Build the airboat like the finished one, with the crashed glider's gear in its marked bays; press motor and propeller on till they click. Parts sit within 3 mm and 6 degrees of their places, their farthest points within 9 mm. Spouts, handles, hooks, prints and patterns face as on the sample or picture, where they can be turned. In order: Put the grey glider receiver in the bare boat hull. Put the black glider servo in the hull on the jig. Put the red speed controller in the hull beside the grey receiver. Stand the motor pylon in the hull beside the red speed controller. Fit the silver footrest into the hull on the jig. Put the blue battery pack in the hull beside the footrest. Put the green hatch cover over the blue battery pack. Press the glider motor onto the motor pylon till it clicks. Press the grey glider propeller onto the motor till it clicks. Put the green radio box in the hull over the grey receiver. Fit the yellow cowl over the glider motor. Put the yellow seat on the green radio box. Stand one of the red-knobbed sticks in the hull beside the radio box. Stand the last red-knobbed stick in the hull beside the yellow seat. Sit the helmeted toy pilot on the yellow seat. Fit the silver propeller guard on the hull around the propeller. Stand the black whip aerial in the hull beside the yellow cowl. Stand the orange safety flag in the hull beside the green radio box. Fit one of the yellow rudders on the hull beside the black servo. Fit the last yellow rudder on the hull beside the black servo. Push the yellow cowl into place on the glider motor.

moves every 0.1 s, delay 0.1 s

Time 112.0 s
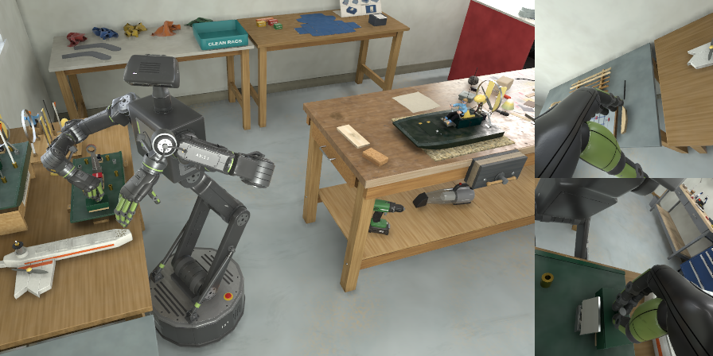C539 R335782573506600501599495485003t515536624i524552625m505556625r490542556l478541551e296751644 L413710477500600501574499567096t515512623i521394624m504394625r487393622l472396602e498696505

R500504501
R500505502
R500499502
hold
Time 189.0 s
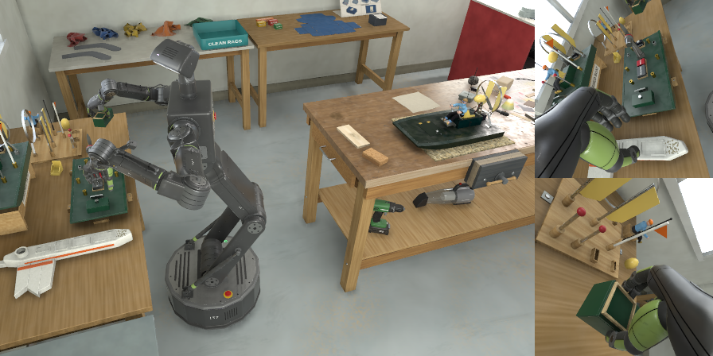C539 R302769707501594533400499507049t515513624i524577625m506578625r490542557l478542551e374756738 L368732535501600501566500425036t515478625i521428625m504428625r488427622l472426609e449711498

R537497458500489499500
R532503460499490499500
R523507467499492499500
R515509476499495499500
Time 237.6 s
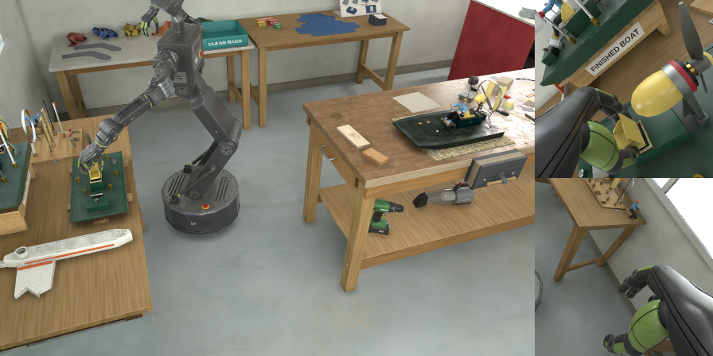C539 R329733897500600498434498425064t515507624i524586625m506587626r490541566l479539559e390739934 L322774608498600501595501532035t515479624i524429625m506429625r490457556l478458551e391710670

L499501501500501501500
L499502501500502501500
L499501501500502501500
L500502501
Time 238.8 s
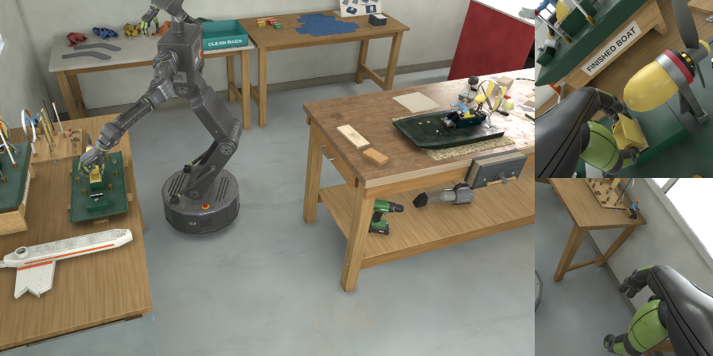C539 R329733898500600498434498425064t515507624i524586625m506587626r490541566l479539559e390739934 L322778608497600501595503530035t515479624i524429625m506429625r490457556l478458551e390712670

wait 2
L500499501
hold
Lt501489498i499506499m500506499
Lt500497500i500501500m500501500
Lt500502500i500498500m500499500
Lt500503500i500496500m500496500
Lt500506500i500493500m500493500r500501501l500500501
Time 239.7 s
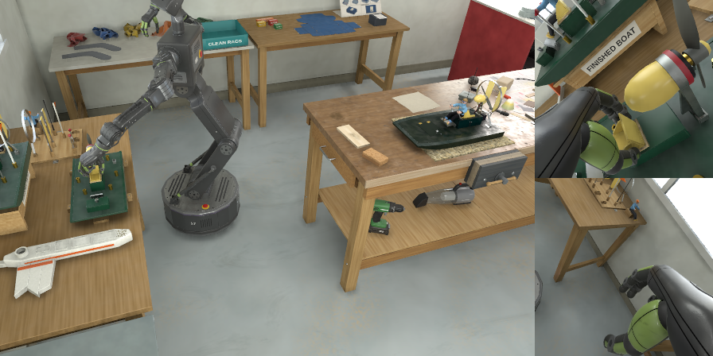C539 R329733898500600498434498425064t515507624i524586625m506587626r490541566l479539559e390739934 L322778608497600502595502530039t515481624i524427625m506428625r490457556l478458551e390712670

Lt500506500i500494500m500493500r500502504l501502503
Lt500504500l501503504
Lt500501500r500501507l500501504
Ll500501503
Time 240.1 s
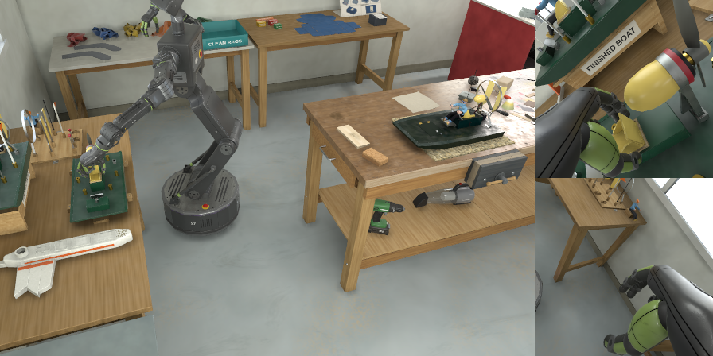C539 R329733897500600498434498425064t515507624i524586625m506587626r490541566l479539559e390739934 L322778608497600502595502530051t515487624i524421625m506420625r490459560l478460554e390712670

Lr500500504
Lr500500502l501500502
L500498501r500500502l501500502
L500494501
L500486501l500500502
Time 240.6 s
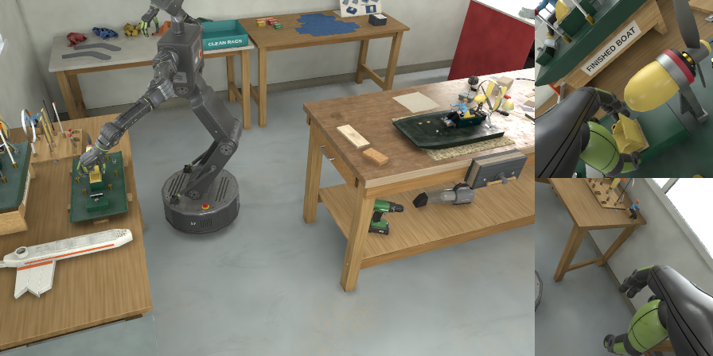C539 R329733897500600498434498425064t515507624i524586625m506587626r490541566l479539559e390739934 L322778608497600502595502530051t515486624i524421625m506420625r490459565l479461558e390712670

L500477501t500491500i500508500m500508500
L501469500t500488500i500511500m500512500
L499461499t500498500i500501500m500501500
L492453497t501493499i500503499m500502499r500500499l501500499
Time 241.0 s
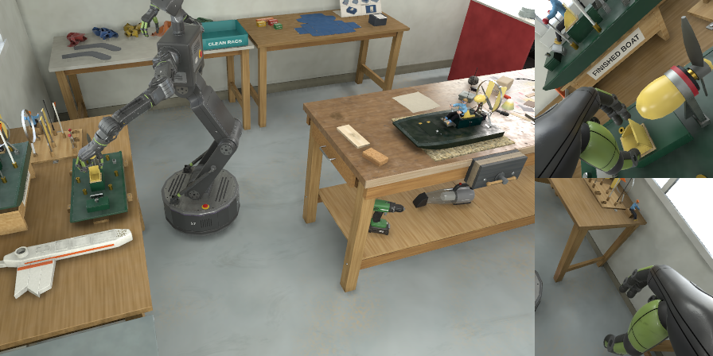C539 R329733897500600498434498425064t515507624i524586625m506587626r490541566l479539559e390739934 L322769608497600501596502529037t515480624i524427625m506427625r490459566l478461560e392710670

L483449499t500497500i500503500m500504500r500501500l501500500
L471455509i500504500m500504500
L462465521t500501500i500500501m500501500r500500501
L459479536t500494499i500502500m500502500r500500499l500500499
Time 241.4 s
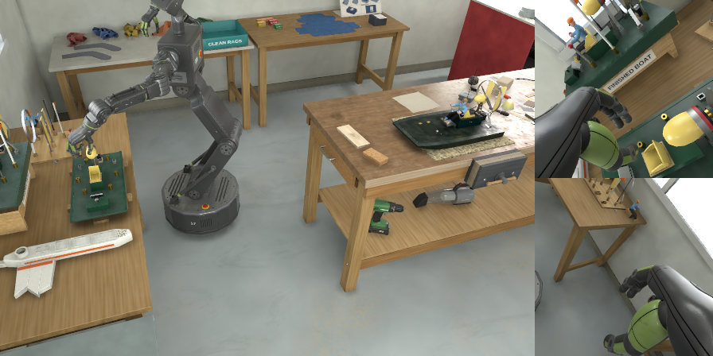C539 R329733897500600498434498425064t515507624i524586625m506587626r490541566l479539559e390739934 L315750608497600501596502529029t515475624i524431625m506431625r490460566l479461559e387706670

L462490547500500500500t500499500i500501500m500501500r500499500l500501500
L466499553t501493499i499504499m500504499r500500499l500500499e504487502
L469504555500502500500t500502500i500501500m500501500r500500501l500500501e503488503
L471509556500506500500
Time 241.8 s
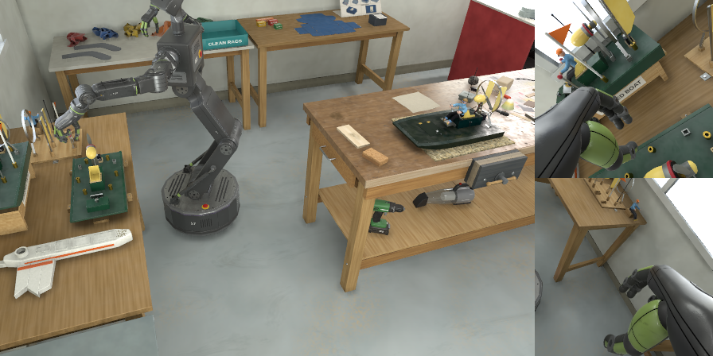C539 R329733897500600498434498425064t515507624i524586625m506587626r490541566l479539559e390739934 L297745630499600501596501529023t515471624i523433625m506433624r490460565l479461559e387700671

L472511556501510500500t500504501m500499501
L473513556501513500500
L474514556500514500500
L475514556500516500500
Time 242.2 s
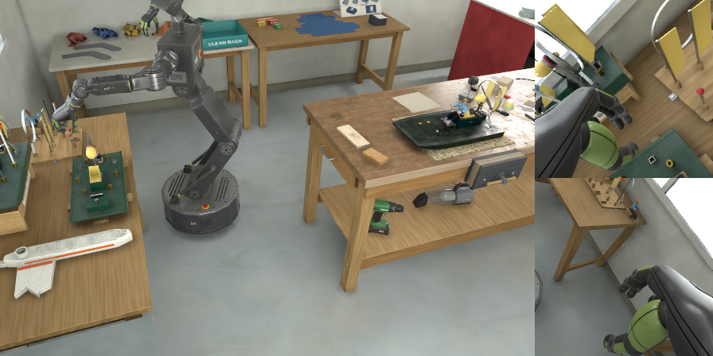C539 R329733898500600498434498425064t515507624i524586625m506587626r490541566l479539559e390739934 L287750650499600502599500517027t515474624i524433625m506432625r490460566l479461560e384701671

L475515556500517500500
L475517555500516500500
L475518553500515500500
L475518549500512500500
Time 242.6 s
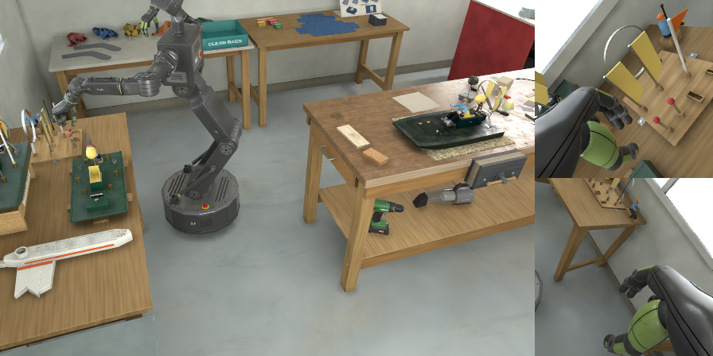C539 R328733898500600498434498425064t515507624i524586625m506587626r490541566l479539559e390739934 L276757674500600501600500493027t515475624i524433625m506432625r490460566l479461560e375708670

L477519541500508500500
L483519527
L490515514
L497508505
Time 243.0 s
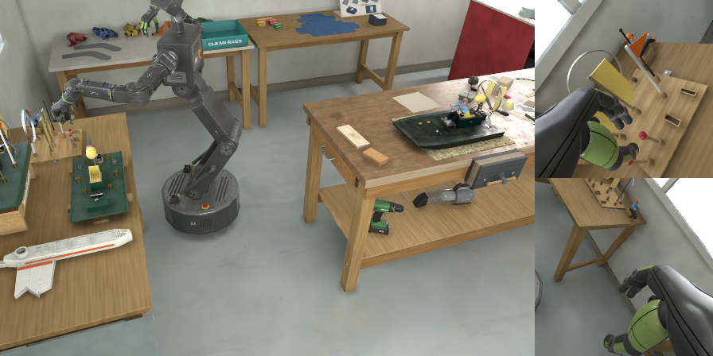C539 R328733898500600498434498425064t515507624i524586625m506587626r490541566l479539559e390739934 L267765691501600501598500480027t515475624i524433625m506432625r490460566l479461560e364719670

L501502501501501501500
hold
L501498499500500500500
hold
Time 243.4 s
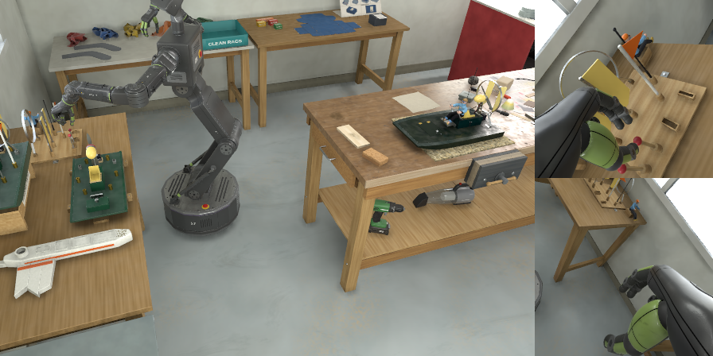C539 R328733898500600498434498425064t515507624i524586625m506587626r490541566l479539559e390739934 L266768692500600502598501480027t515475624i524433625m506432625r490460566l479461560e363720671

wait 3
L501499501
hold
hold
L501505500
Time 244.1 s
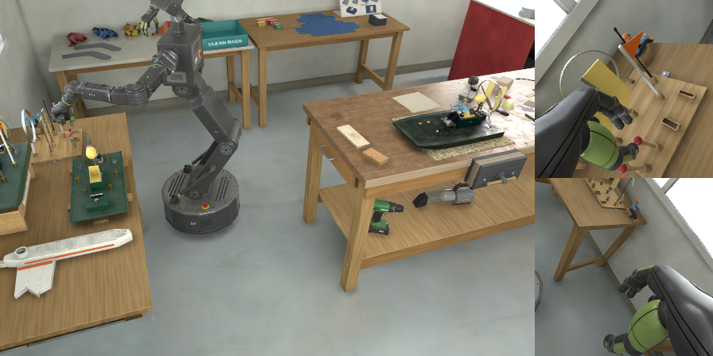C539 R328733898500600498434498425064t515507624i524586625m506587626r490541566l479539559e390739934 L266768692500600501598500480027t515475624i524433625m506432625r490460566l479461560e363720671

L501511499
L502515499
L502515499t500494500i500505500m500505500
L501512500
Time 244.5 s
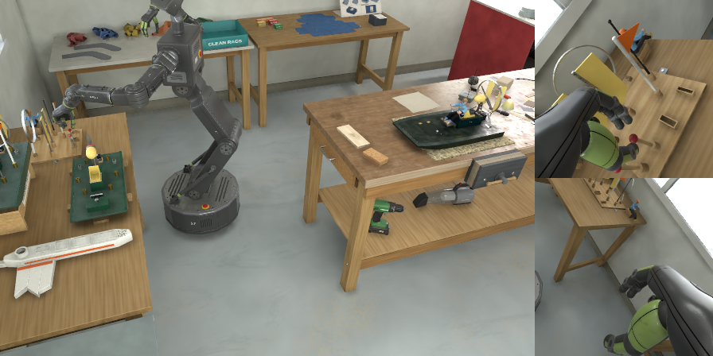C539 R328733898500600498434498425064t515507624i524586625m506587626r490541566l479539559e390739934 L266774692500600502598500480025t515473625i524434625m506433625r490460566l479461560e363721671

L501508500t500494500i500505500m500505500
L501504500t500495500i500505500m500506500
L501501500t500496500i500505500m500505500
Lt500495500i500505500m500506500
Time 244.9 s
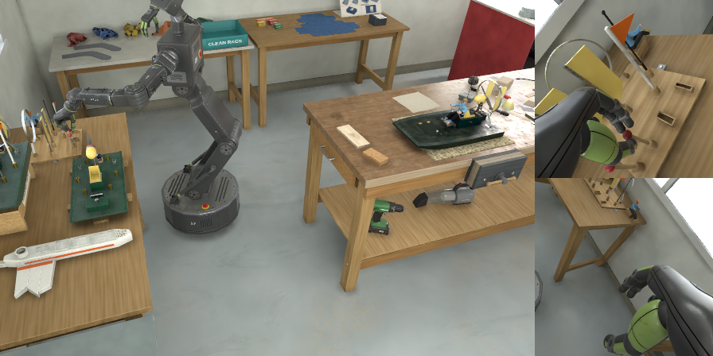C539 R328733898500600498434498425064t515507624i524586625m506587626r490541566l479539559e390739934 L266776692500600502598500480013t515467625i524440625m506440626r490460566l479461560e363721671

Lt499500500i500505500m500506500
Li500505500m500501499
Li500506500
Lt500492498i499502499m500504498r500500499
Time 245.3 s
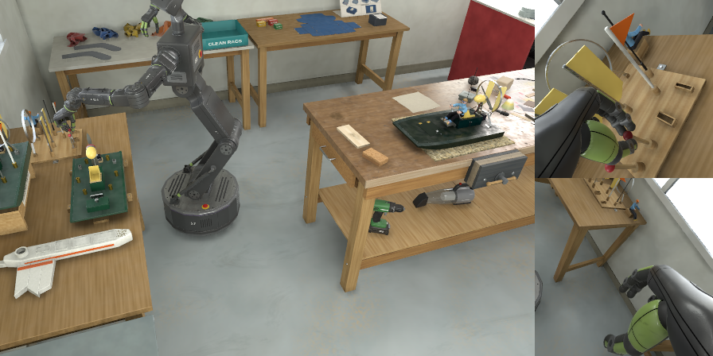C539 R328733898500600498434498425064t515507624i524586625m506587626r490541566l479539559e390739934 L266776692500600501598500480010t515468625i524445626m507443626r490460566l479461560e363721671

Lt502484495i498504497m499509497r500500497l500500498
Lt502481494i498505497m499510497l501500497
Lr500500497
L501498500i499507498r500500497l501499497
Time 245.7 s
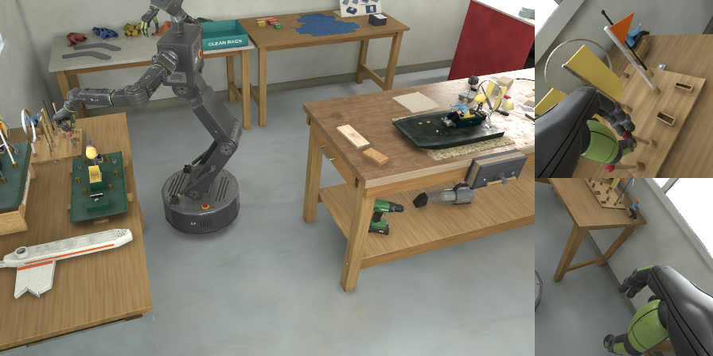C539 R328733898500600498434498425064t515507624i524586625m506587626r490541566l479539559e390739934 L266776692500600501598500480006t516466624i523446625m506443626r490460564l479461558e363721671

L501491500t501484495r500500497
L501484500r500500497l500500498
L500480500m500510495r500500497l500500498
L501477500500499500500
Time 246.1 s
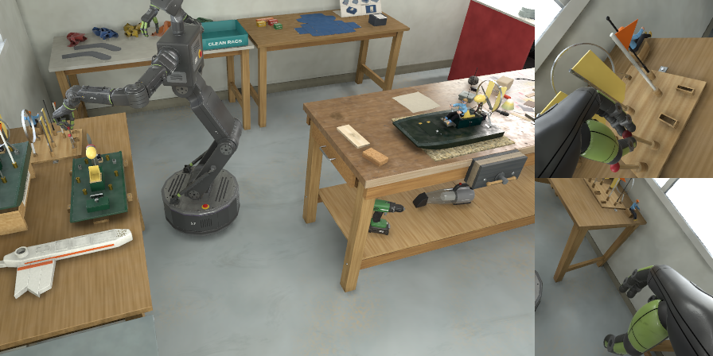C539 R328733898500600498434498425064t515507624i524586625m506587626r490541566l479539559e390739934 L266772692500600501598500480006t516466625i524447625m506443626r490460560l479460555e363720671

L501470499500496500500i498505497r500499497l500499498
L502462498500492500500
L507454491500487500500
L513451481500482500500r500499499l500499498
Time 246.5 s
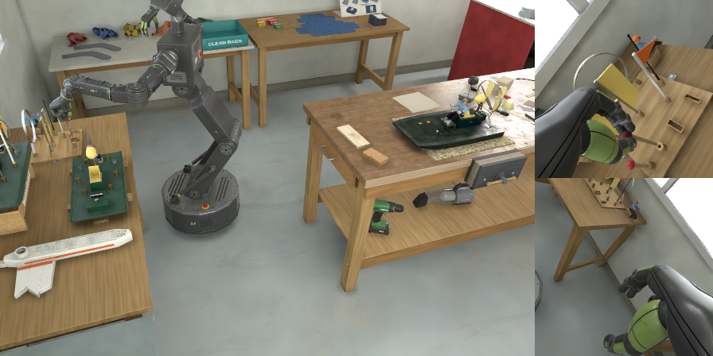C539 R328733898500600498434498425064t515507624i524586625m506587626r490541566l479539559e390739934 L266759691500600502599500488006t516466625i524446625m507443626r490459557l478459553e363719670

L518460466500479500500t500482494
L522473454500477500500t500483494r499499499
L524485446500477500500r499499499
L524494444500477500500r500498499
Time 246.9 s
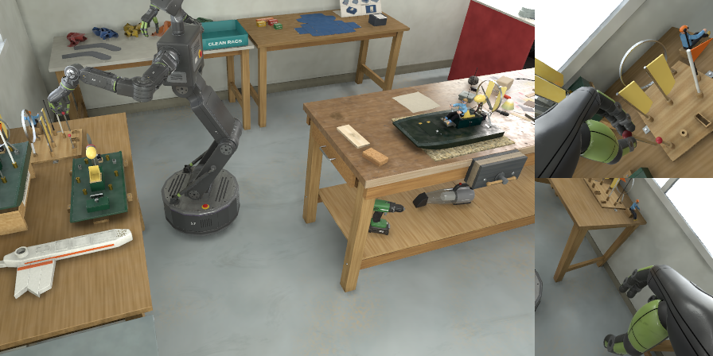C539 R328733898500600498434498425064t515507624i524586625m506587626r490541566l479539559e390739934 L275744672500600502597500524006t516466625i524446625m507443626r490458556l478458551e373710670

L524500443500477499500e521486501
L524503444499477499500e515491501
L523505444499477500500
L523506445499477500500m498511495
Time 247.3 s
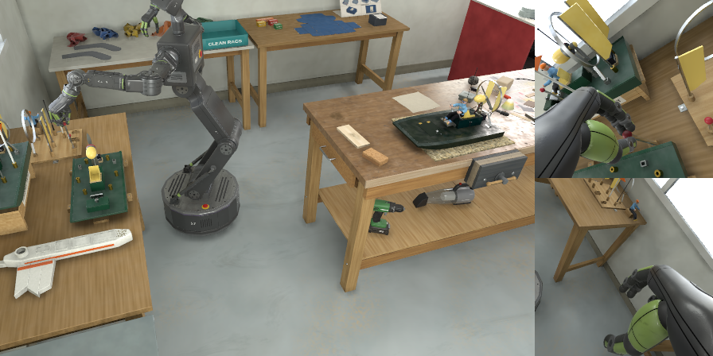C539 R328733898500600498434498425064t515507624i524586625m506587626r490541566l479539559e390739934 L284744651500600501586499552006t516466625i524446625m507443626r490457556l478458551e380705670

L525507445499477500500i499505498m498510495
L525508445499477500500t500482494i499506498m499511495
L526508446500478500500t501480493i498508497m500512494
L526510447500479499500t500483494i498507498m500511495
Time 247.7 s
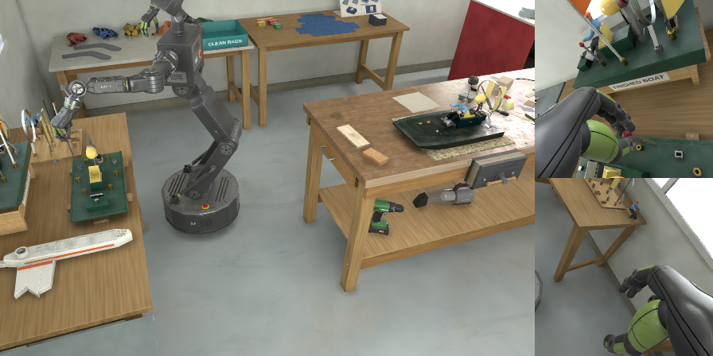C539 R329733898500600498434498425064t515507624i524586625m506587626r490541566l479539559e390739934 L294748627499600501563500578005t516465624i524446625m506443626r490457556l478458551e382703670

L527512448499479499500t500481493m499512494
L528512450499479500500t501478492i498508497m499513494
L527514454499481500500
L525516461499484500500t500479492
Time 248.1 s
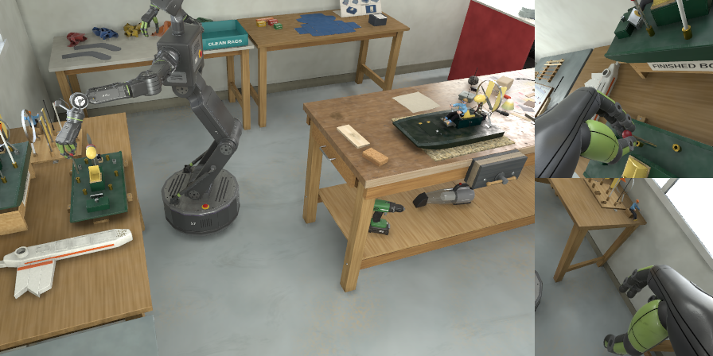C539 R328733897500600498434498425064t515507624i524586625m506587626r490541566l479539559e390739934 L306753604499600501536499593005t516465624i524446625m506443626r490457556l478458551e379705670

L518517474499488500500m499514493
L511515486499491499500
L504508495t500482494i498507498m499512494
L501502500t499485495i499505498m499511495
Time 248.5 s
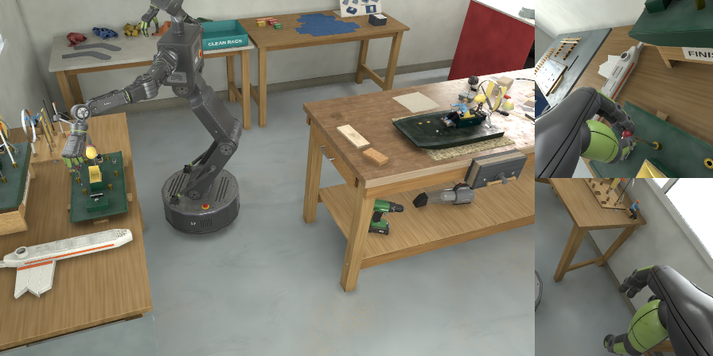C539 R329733897500600498434498425064t515507624i524586625m506587626r490541566l479539559e390740934 L312761594500600501520499598005t516465624i524446625m506443626r490457556l478458551e375709669

hold
Lm500511495
hold
hold
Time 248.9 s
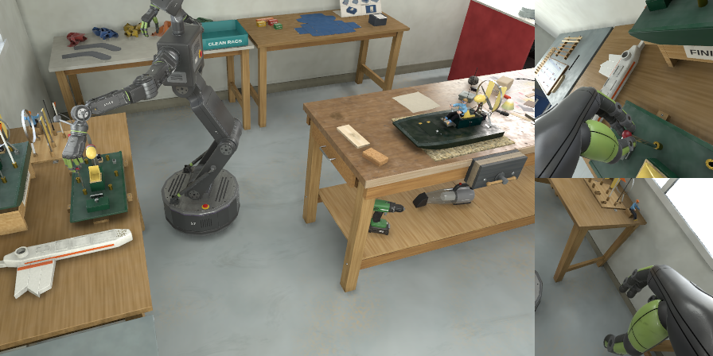C539 R328733897500600498434498425064t515507624i524586625m506587626r490541566l479539559e390739934 L313761593500600500520500598005t515465625i524447625m506443626r490457556l478458551e374710669

L499499502
hold
hold
hold
L501500499
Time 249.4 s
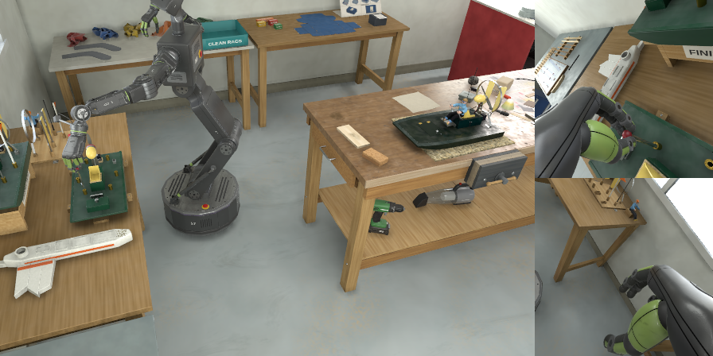C539 R328733897500600498434498425064t515507624i524586625m506587626r490541566l479539559e390739934 L312761594500600500520500598005t515465625i524447625m506443626r490457556l478458551e374710669

L502502496
L502503497
L501503499
hold
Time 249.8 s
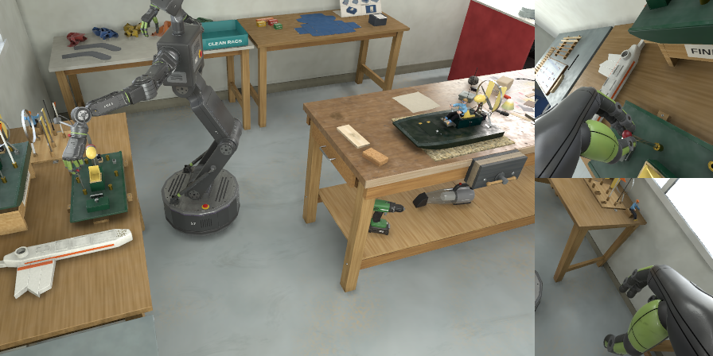C539 R328733897500600498434498425064t515507624i524586625m506587626r490541566l479539559e390739934 L313762592500600501520499598005t515465625i524447625m506443626r490457556l478458551e373710669

hold
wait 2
L501499501
L501500501
L501501501
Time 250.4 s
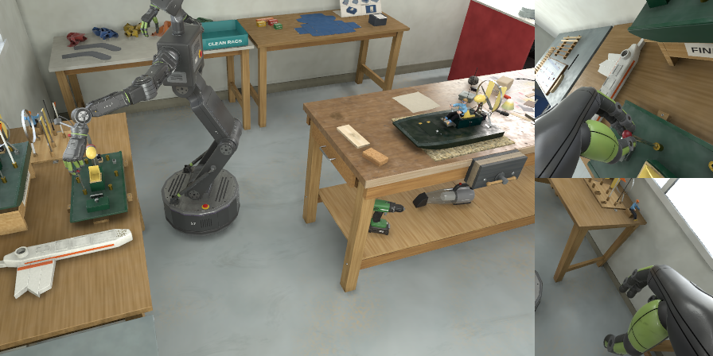C539 R328733897500600498434498425064t515507624i524586625m506587626r490541566l479539559e390739934 L313763592500600500520500598005t515465625i524447625m506443626r490457556l478458551e373711669

L501501501
L500501501
L500503502499500500500
L500504503498500500500
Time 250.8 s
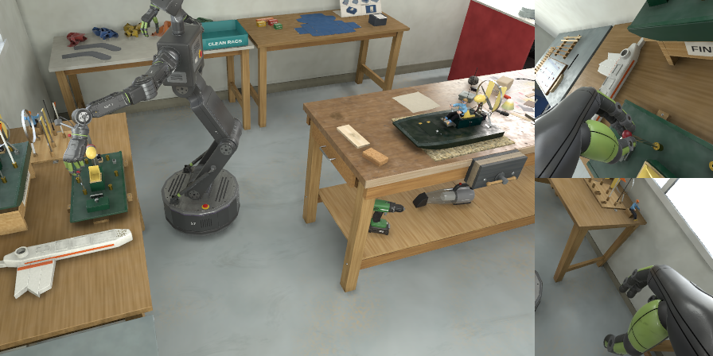C539 R329733898500600498434498425064t515507624i524586625m506587626r490541566l479539559e390739934 L313764592500600500520500598005t515465625i524447625m506443626r490457556l478458551e373710669

L500504504497500500500
L499504504497500500500t499483494m499512493
Lt499481493i498506498m499513493
L500502502t500479492i498507497m500514492
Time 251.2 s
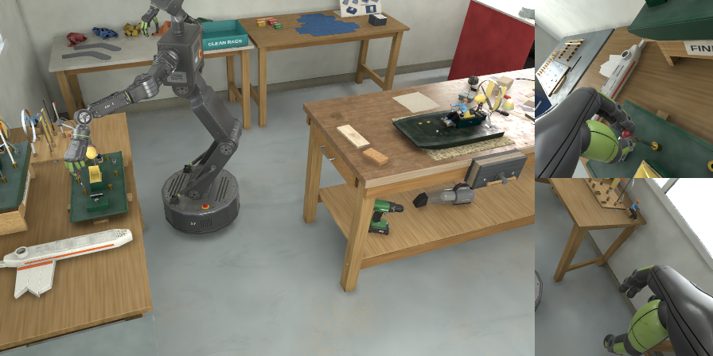C539 R329733898500600498434498425064t515507624i524586625m506587626r490541566l479539559e390739934 L313766593499600496520504598005t515465624i524447625m505443626r490457556l478458551e375709669

hold
hold
Lm498514494
L500501500
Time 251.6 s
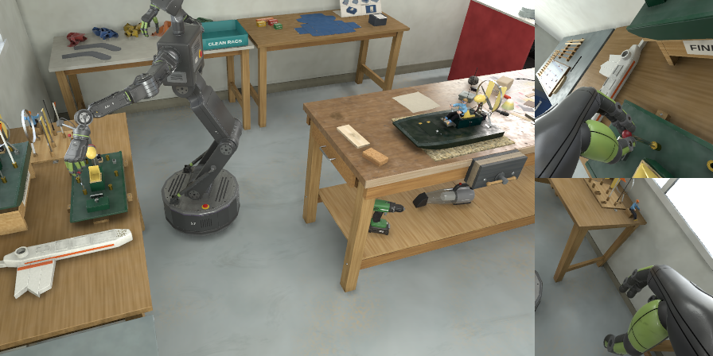C539 R329733898500600498434498425064t515507624i524586625m506587626r490541566l479539559e390739934 L313766593500600496520504598005t515465624i524447625m508442626r490457556l478458551e375708670

L501501499
L500502500499500499500m498516492
L499504501
L498506502499500498500
